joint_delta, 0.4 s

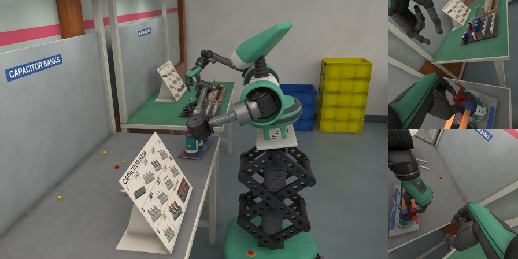R joints 60 81 -26 118 100 -77 -4, 449 -278 281, 1 1 -100, 76 64 2, 17, tips 15 25 124, 15 69 126, 6 44 74, -10 40 66, -21 39 59. L joints 76 10 -71 110 46 -85 44, 402 -153 157, -1 -1 -100, -71 71 0, 11, tips 16 -30 124, 15 -66 126, 7 -46 63, -10 -43 56, -22 -41 51. Torso joints 213. Base. Camera 85 1673 784, 17 -92 -36, -98 -17 -3

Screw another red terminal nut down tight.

R500500500500500500500501t500500500i500500500m500500500r500500500l500501500 L500500500500500500500505t500504500i500497500m500500506r500502506l500502505 B500500500
